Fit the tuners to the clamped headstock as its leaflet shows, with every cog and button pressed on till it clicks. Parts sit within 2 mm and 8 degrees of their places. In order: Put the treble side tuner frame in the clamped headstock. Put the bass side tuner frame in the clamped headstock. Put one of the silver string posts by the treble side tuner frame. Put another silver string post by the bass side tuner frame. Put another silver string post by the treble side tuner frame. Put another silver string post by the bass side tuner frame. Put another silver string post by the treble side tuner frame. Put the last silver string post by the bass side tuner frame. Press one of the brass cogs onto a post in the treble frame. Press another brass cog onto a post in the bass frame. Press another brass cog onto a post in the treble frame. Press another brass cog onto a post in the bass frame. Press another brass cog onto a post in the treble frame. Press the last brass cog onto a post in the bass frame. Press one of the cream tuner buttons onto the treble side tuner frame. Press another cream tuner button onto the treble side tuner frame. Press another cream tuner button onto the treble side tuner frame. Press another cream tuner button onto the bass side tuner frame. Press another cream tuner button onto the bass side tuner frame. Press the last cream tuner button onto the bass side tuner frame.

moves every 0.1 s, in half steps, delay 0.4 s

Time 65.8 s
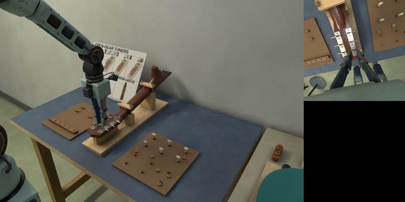C530 R447639450500600501581500441019e404510399

R588530463
R585534464
R585540464
R581544467498500499500
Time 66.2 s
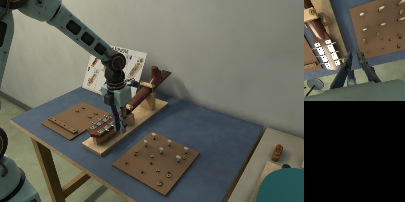C530 R467643442500600500581500442019e414513402

R572548471
R553546478
R530540487
R512526495
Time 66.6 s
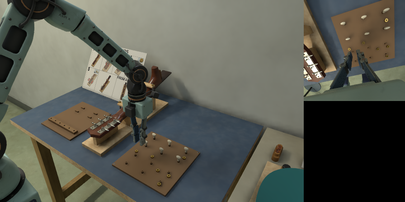C530 R486651434499600500581500441019e427519405

hold
hold
hold
hold
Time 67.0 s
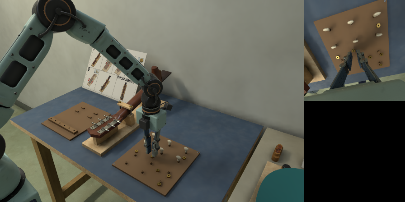C530 R496660430499600499581500442019e438527407

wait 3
R497510501
R496520500
R496522500
R497518501
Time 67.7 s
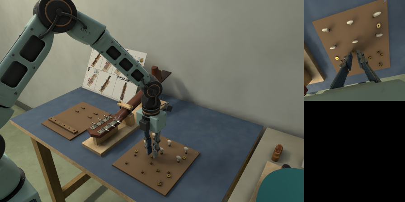C530 R496661430500600499581500442019e438528408

R497510501
hold
hold
R499500502500500500481
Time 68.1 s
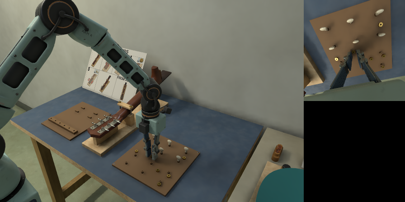C530 R495664430500600499581500442019e439529409

hold
R500500500
hold
hold
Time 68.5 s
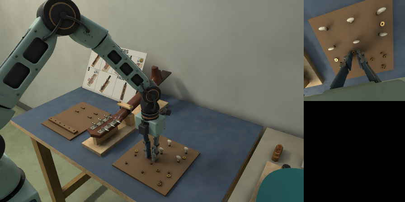C530 R495665430500600499581500441019e440530409

hold
hold
hold
R497478501
